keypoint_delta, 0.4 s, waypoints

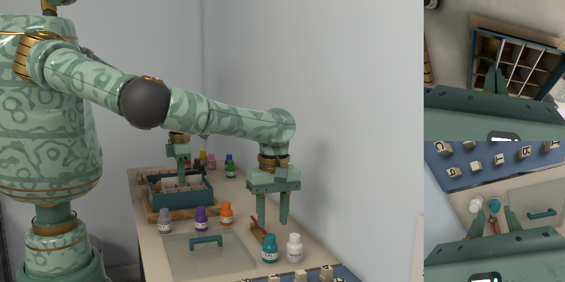R 129 392 837, -1 100 -1, -97 -1 -25, 42. L -105 425 1225, 0 100 0, 25 0 -97, 2. Base. Camera 1299, 0 24 97, 100 2 0

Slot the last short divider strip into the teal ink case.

L500511501498501504501501495 B500500500
